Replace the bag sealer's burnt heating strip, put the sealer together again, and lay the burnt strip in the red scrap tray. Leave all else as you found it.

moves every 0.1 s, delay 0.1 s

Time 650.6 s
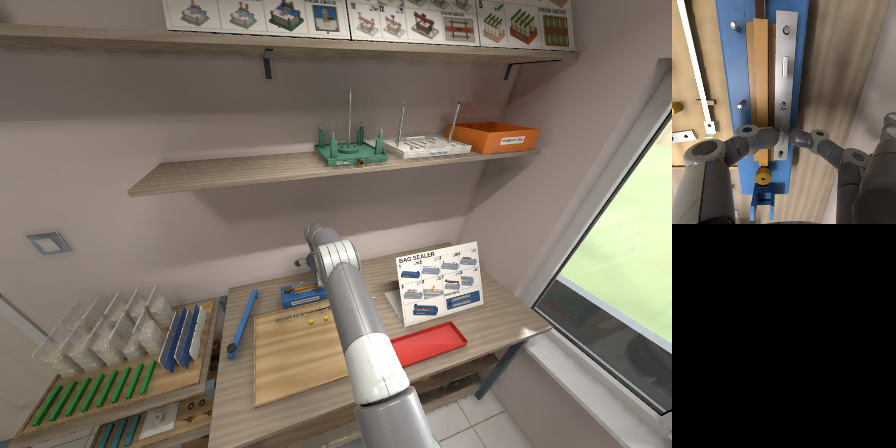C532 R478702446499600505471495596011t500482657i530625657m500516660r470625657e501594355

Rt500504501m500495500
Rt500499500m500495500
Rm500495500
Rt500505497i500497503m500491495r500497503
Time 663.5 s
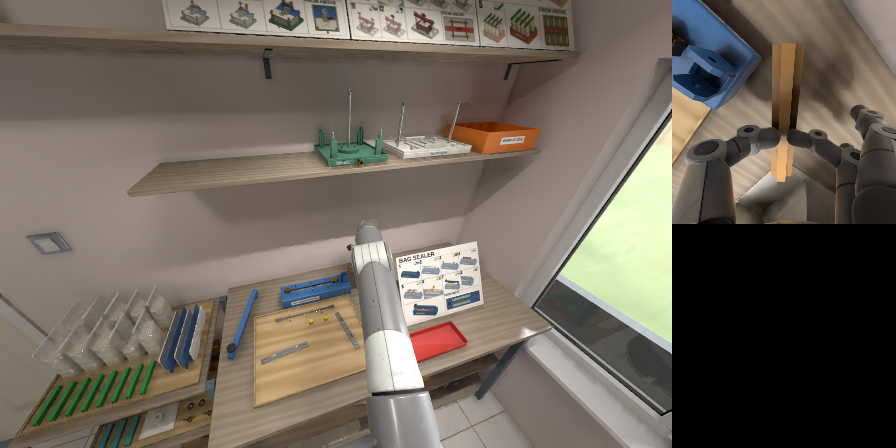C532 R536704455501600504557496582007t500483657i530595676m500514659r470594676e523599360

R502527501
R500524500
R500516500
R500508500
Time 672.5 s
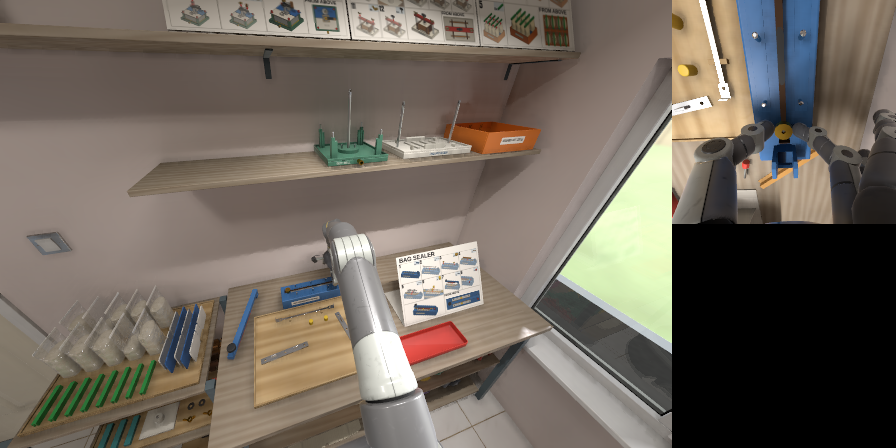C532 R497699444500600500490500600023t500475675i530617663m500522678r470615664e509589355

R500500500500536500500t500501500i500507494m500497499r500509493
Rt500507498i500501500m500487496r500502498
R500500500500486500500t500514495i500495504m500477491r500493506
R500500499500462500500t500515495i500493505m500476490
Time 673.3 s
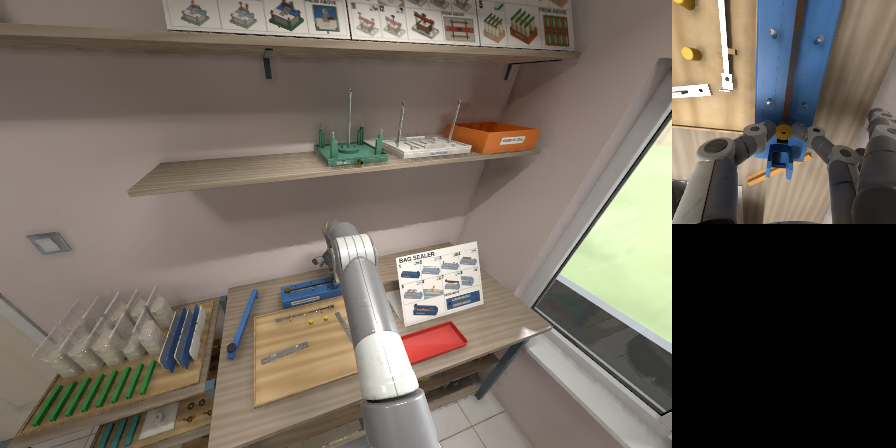C532 R497699444500600500456500590018t500478675i530611668m500519677r470611668e511589355

R500499501500461500500t500506498i500498501m500490497r500498501
R500500501500483500500t500501500i500505497m500500499r500505497
R500500501500509500500t500499500m500501500
R500500501500535500500t500499500m500502500
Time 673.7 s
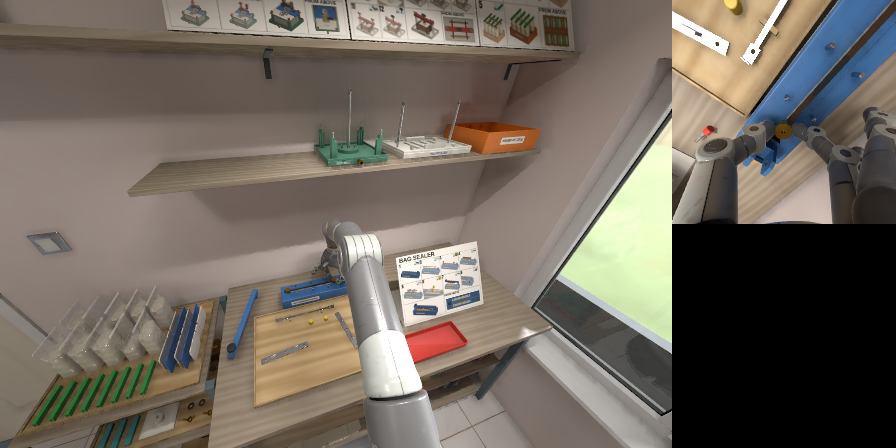C532 R497699444500600500422500563021t500476675i530610669m500520677r470610668e514589356

R500500500500549500500
R499500499500552500500
R500500500500552500500t500500499
R500500500500552500500t500501499e484503498
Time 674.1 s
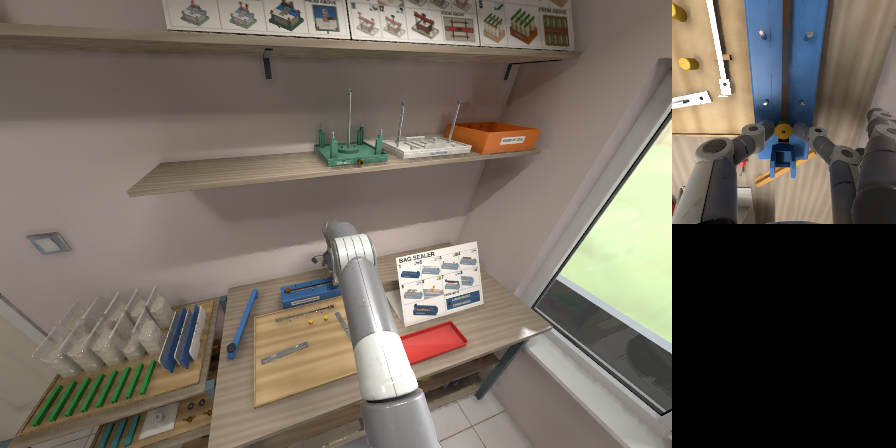C532 R497699445500600500485500599023t500475675i530612667m500521678r470612667e510589355

R500500500500542500500t500501500i500512490m500498500r500512490
R500500500500520500500t500508498i500508494m500487496r500508494
R501500500500494500500t500515495i500499500m500477490r500499500
R500500499500468500500t500517494i500492506m500474488r500492506
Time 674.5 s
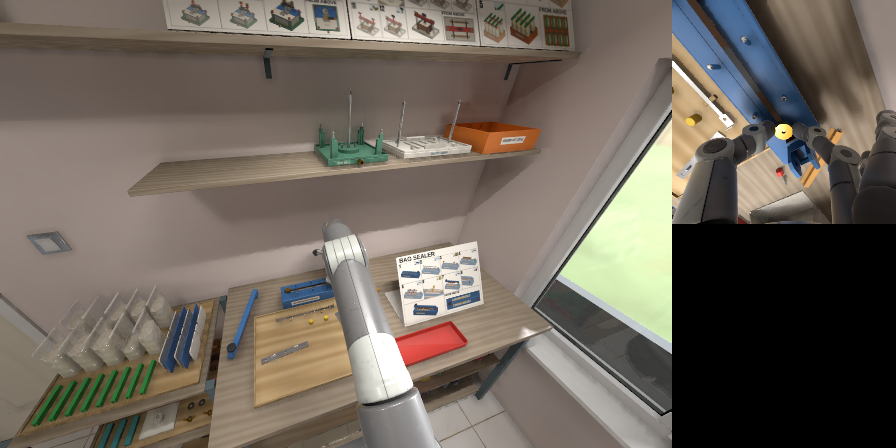C532 R497699445500600500531500595019t500477675i530620661m500520677r470620661e505590354

R500499499500452500500t500514495m500477490
R500499500500448500500i500492505m500478491r500492505
R500499500500449500500t500511496i500492505m500480492r500492505
R500499500500449500500i500492505m500482493r500492505
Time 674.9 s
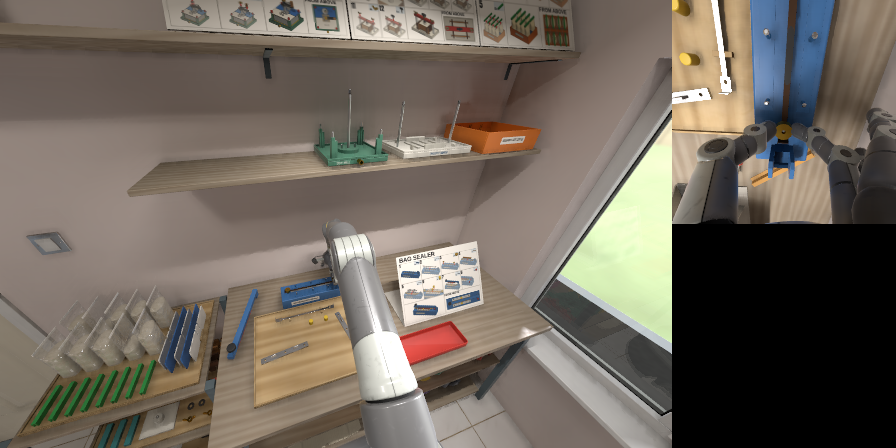C532 R497699444500600500461500592017t500478675i530610668m500519677r470610668e509589355

R500499500500456501500t500507498i500497502m500488496r500497502
R500499501500476501500t500502499i500503498m500497499r500503498
R500499501500501500500t500499500i500505497m500501500r500505497
R500500500500528499500t500499500m500502500
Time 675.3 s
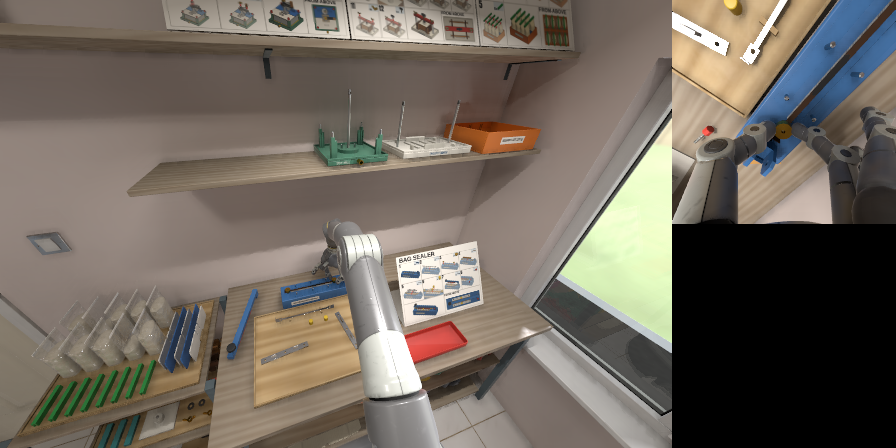C532 R497699445500600500423500564020t500477675i530608670m500520677r470608669e513589356

R500500500500546500500
R500500500500551500500
R500500500500552500500
R499500500500552500500m500499499
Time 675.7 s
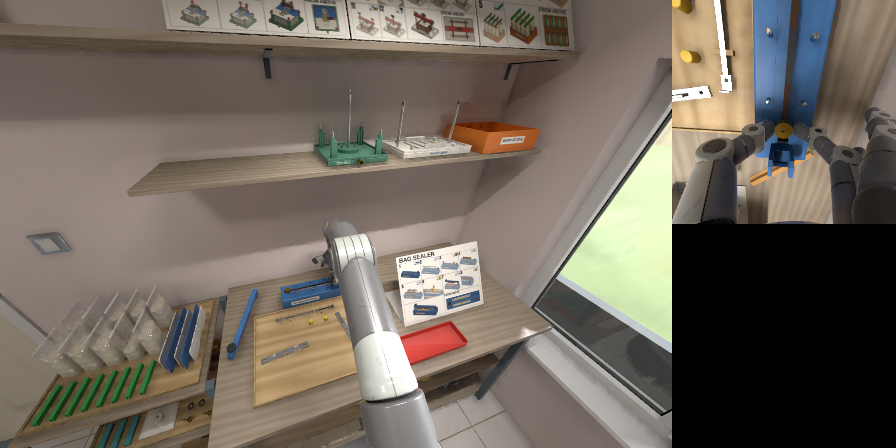C532 R497699445500600500478500598023t500476675i530609669m500522677r470610669e510589355

R499500500500547500500t500499501i500515488m500501501r500515488
R500500500500527500500t500506498i500512491m500491497r500512491
Rt500513496i500503498m500480493r500503498
Rt500518493i500492505m500473488r500492506
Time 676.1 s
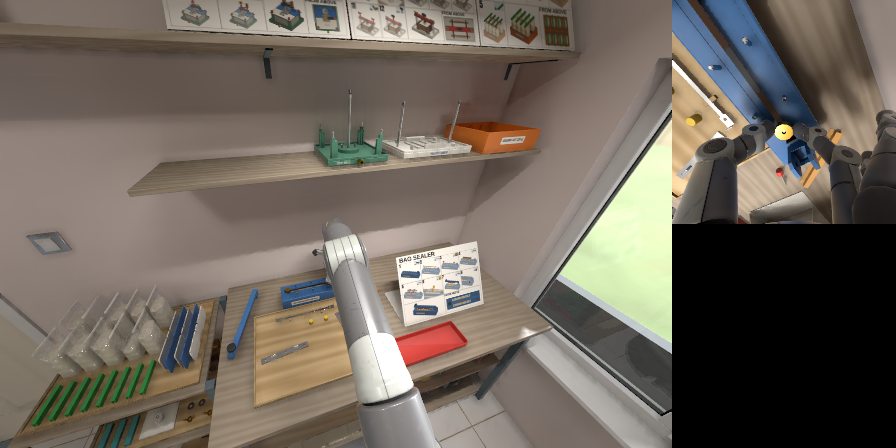C532 R497699445500600500533500594019t500477675i530620661m500520677r470620661e505590354

Rt500516494i500492506m500476490r500492506
Ri500492505r500492505
Rt500514495i500492505m500479491r500492505
R501499499500495500500t500512496i500492505m500481493r500492505
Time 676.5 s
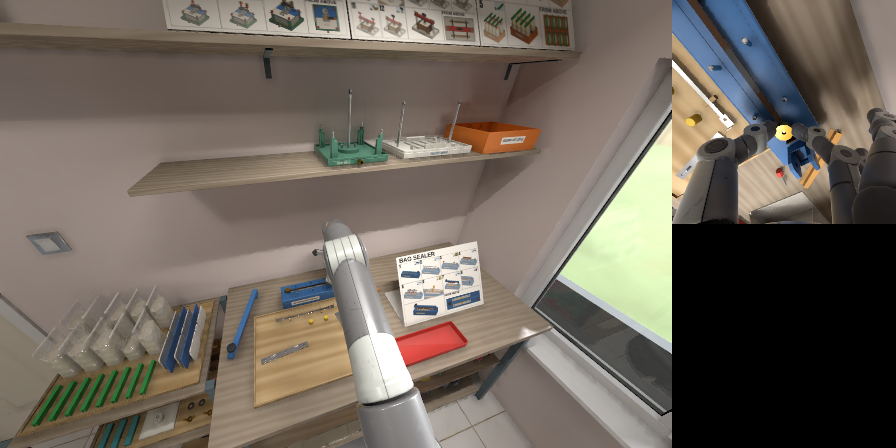C532 R497699445500600500532500595018t500478675i530610667m500519677r470611667e505590354

R501499499500475500500i500492505r500492505
R501500500500456500500t500511496i500492504m500482493r500492505
R501500500500449500500i500492504r500491504
R501499500500448500500t500510496i500493504m500484494
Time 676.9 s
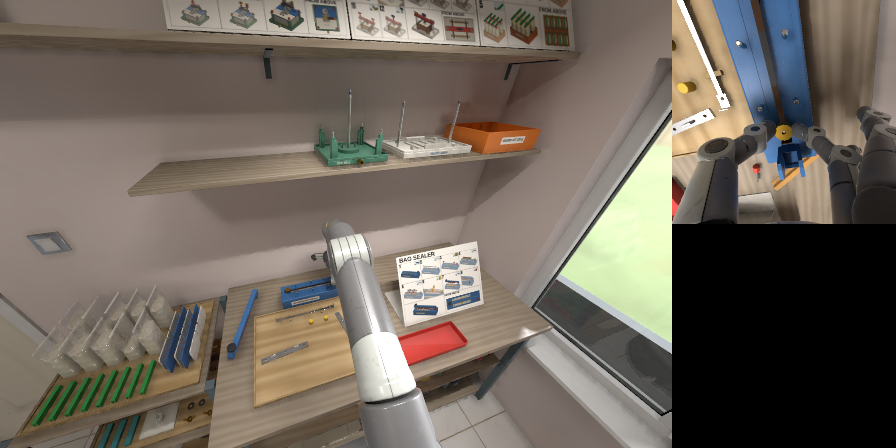C532 R497699444500600500486500599018t500478675i530600673m500519677r470601674e508589355

R501500501500449500500t500510497r500495502
R501500501500452500500t500508498i500498501m500488496r500499501
R501499501500469500500t500503499i500501499m500495499r500501500
R501500501500492500500t500500499i500502498m500501500
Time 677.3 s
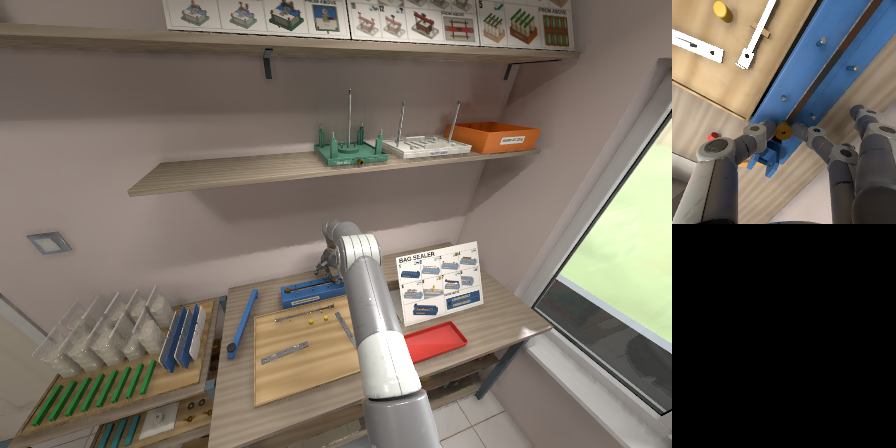C532 R497699444500600500424500565019t500477675i530595676m500519677r470596676e513589356

R500500501500519500500t500499500m500502500
R500500501500541500500t500499500i500502499
R500500501500550500500
R500500500500552500500
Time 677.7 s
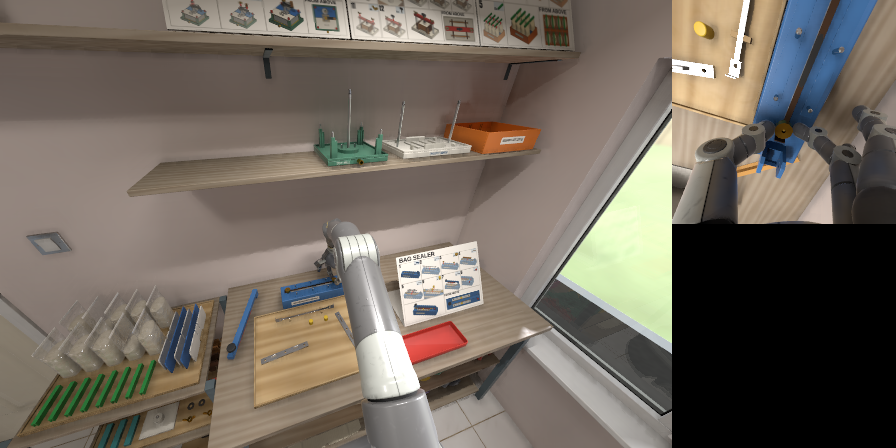C532 R497699444500600500454500589023t500476675i530598674m500522677r470596676e512589356

R499500500500552500500
R499500500500551500500t500499501i500522486m500499501r500524485
R500500500500534500500t500505499i500525484m500493498r500527483
Rt500512496i500514491m500482493r500515490
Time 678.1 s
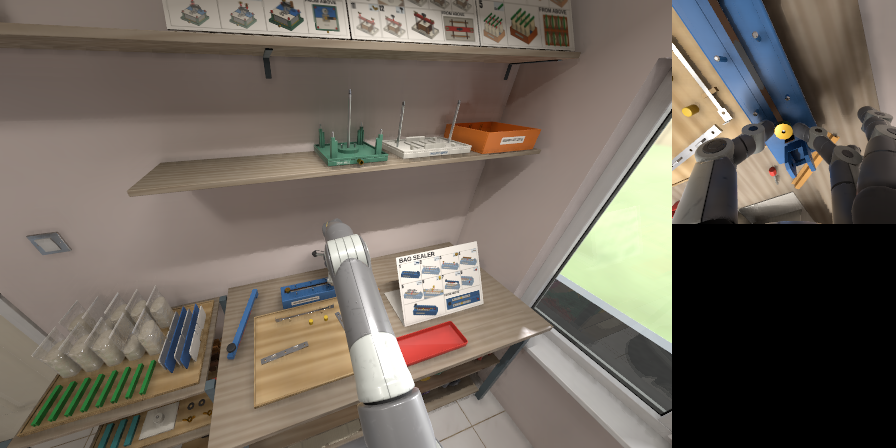C532 R497699445500600500528500596023t500475676i530609668m500522678r470609669e506590355

R500500499500483500500t500518493i500495504m500475489r500496503
R500500499500459500500t500514495i500492506m500479492r500492506
R500499500500450500500t500512496i500492505m500481493r500492505
R500499500500449500500t500510497i500492505m500483494r500492505
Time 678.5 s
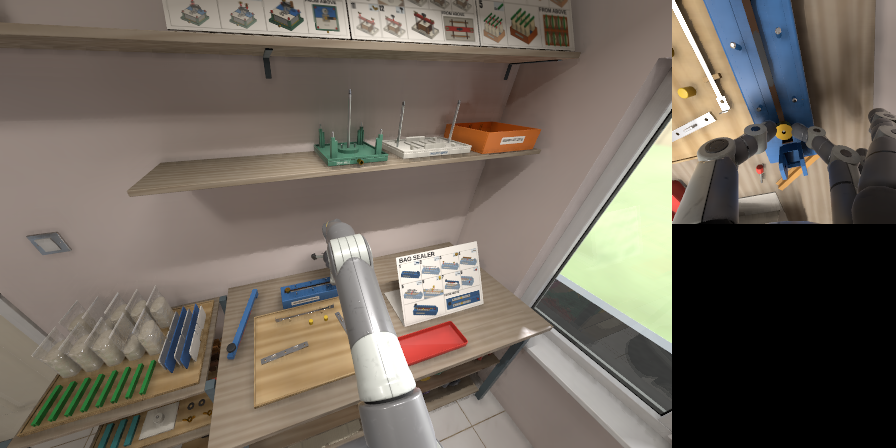C532 R497699444500600500482500598017t500478675i530611667m500519677r470611668e509589355

R500499500500449500500t500509497i500492505m500485495r500492505
R500499500500449500500t500509497i500492504m500486495r500492504
R500500500500463500500t500504499i500499500m500493498r500499501
R500500501500485500500t500500499i500505497m500500499r500505497
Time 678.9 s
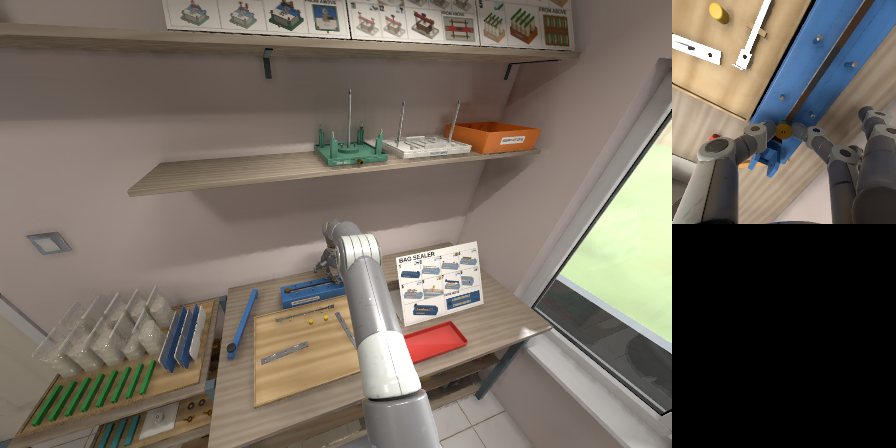C532 R497699444500600500423500563018t500477675i530602672m500519677r470602672e514589356

R500500501500512500500t500499500m500502500
R500500500500537500500t500498500m500502500
R500500500500549500500
R500500500500551500500m500501500
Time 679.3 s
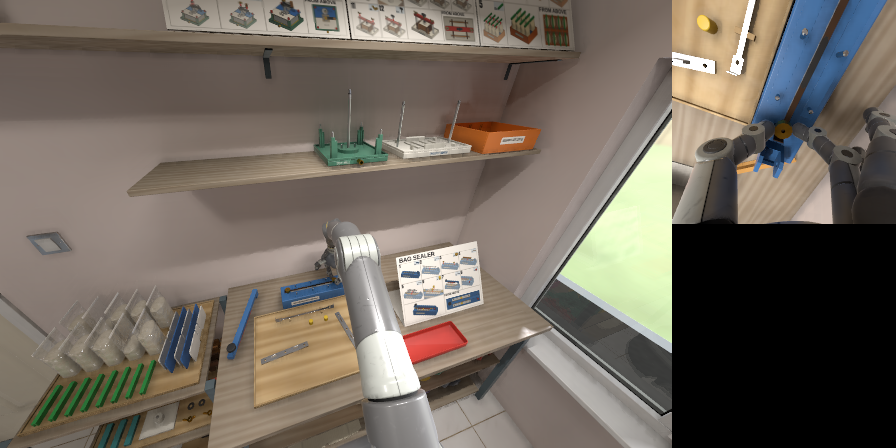C532 R497699445500600500449500586023t500475676i530608669m500521677r470608669e512589356

R500500500500551500500
R500500499500553500500
R500500499500541500500t500502500i500516488m500499500r500516488
R500500500500518500500t500507498i500512492m500490497r500512491
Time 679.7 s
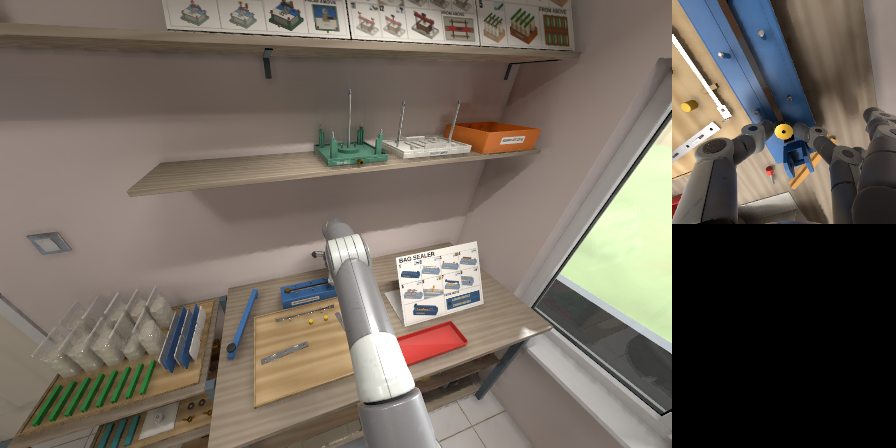C532 R497699444500600500525500597024t500475676i530609669m500522677r470609669e507590355

R500500500500491500500t500514495i500503498m500479492r500502498
R500500500500465500500t500516494i500492506m500475490r500492506
R501499500500451500500i500492506m500477491
R501499500500449500500i500492505m500479492r500492505
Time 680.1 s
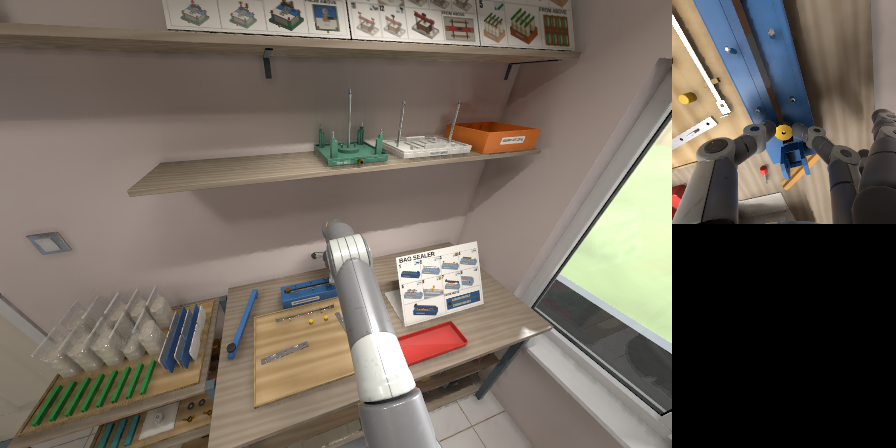C532 R497699445500600500498500600018t500477675i530614665m500519677r470614665e507590355

R501499500500449500500t500513496i500492505m500481493r500492505
R501499500500449501500t500512496i500492505m500483494r500492505
R501499501500457501500t500507497i500497502m500489496r500497502
R501499501500478500500t500502499i500503498m500498499r500503498
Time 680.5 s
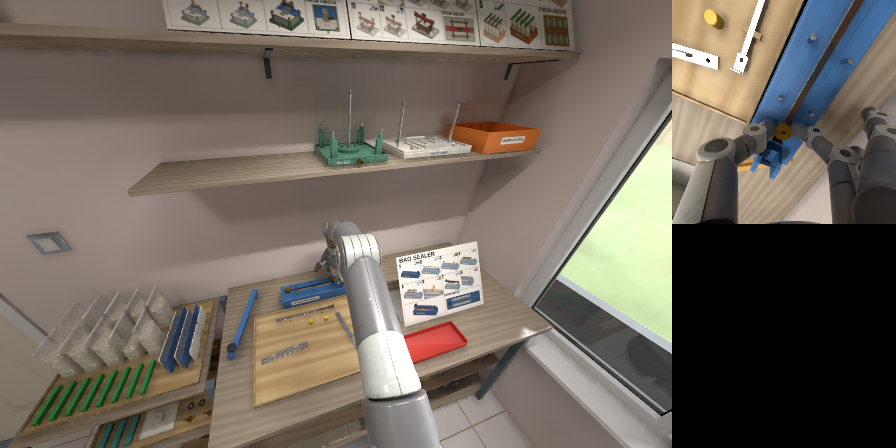C532 R497699444499600500428500570019t500477675i530605671m500519677r470605671e513589356

R500500501500504499500t500499500i500506497m500501500r500505497
R500500501500530500500t500499500i500505497m500502500
R500500501500547500500
R500500500500552500500
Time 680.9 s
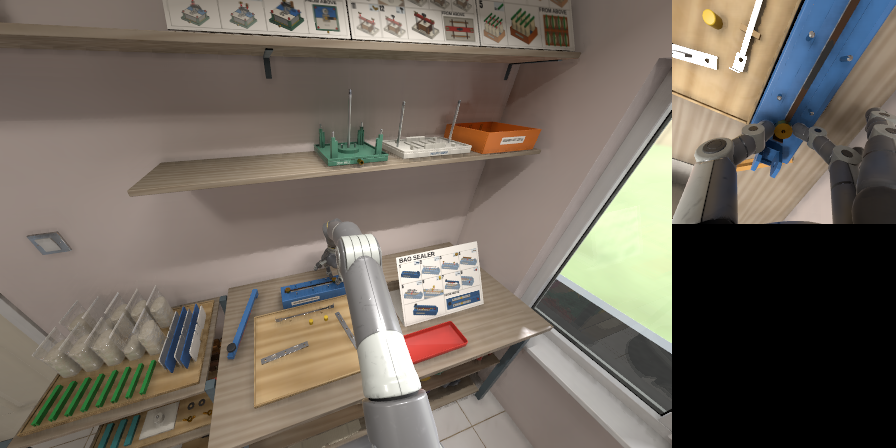C532 R497699445499600500443500582023t500475675i530610668m500521677r470609669e513589356

R500500499500552500500
R500499499500552500500
R500500500500546500500i500514489r500515488
R500501500500525500500t500507498i500510492m500489497r500512492
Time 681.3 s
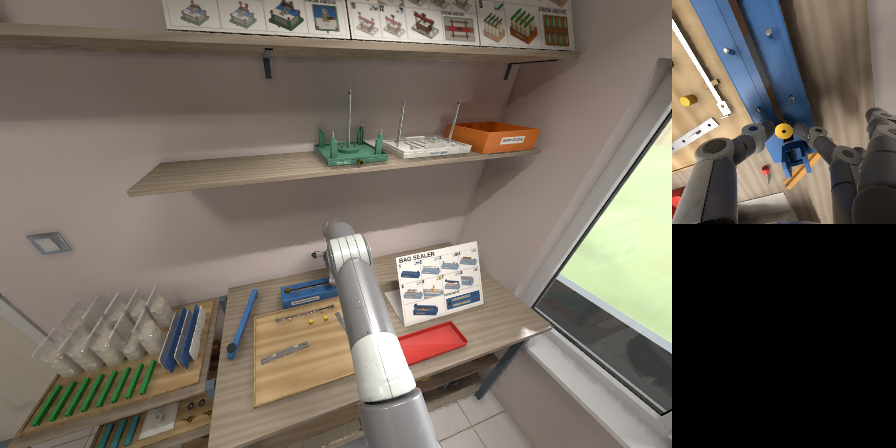C532 R497699445500600500527500596023t500475675i530613666m500522677r470612667e507589355

R500500500500499500500t500514495i500501499m500478492r500502498
R500499500500472500500t500517493i500492506m500474488r500492506
R500499499500454500500t500514494m500477490r500492506
R500499499500449500500t500514495i500492505m500479491r500492505
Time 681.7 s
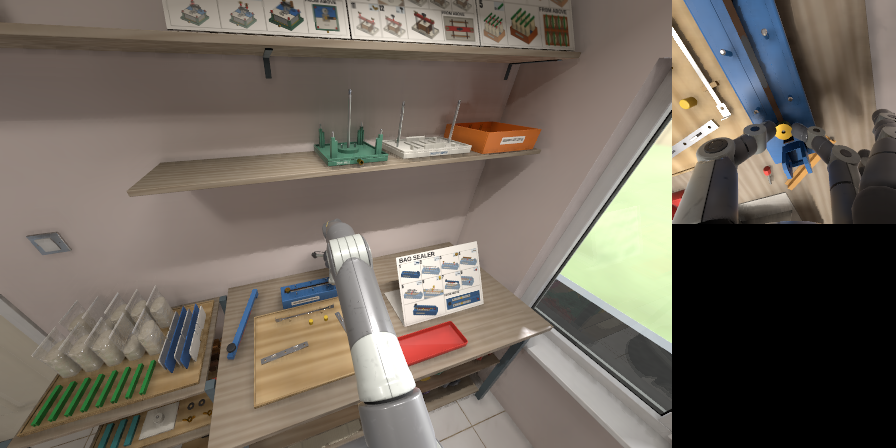C532 R497699444500600500494500600017t500478674i530613666m500519677r470613666e509589355

R500499500500449500500t500513496i500492505m500480492r500492505
R500499500500449500500t500512496i500492505m500481493r500492505
R500499500500453500500t500509497i500495503m500486495r500495503
R500499500500472500500t500503499i500501499m500495499r500501499
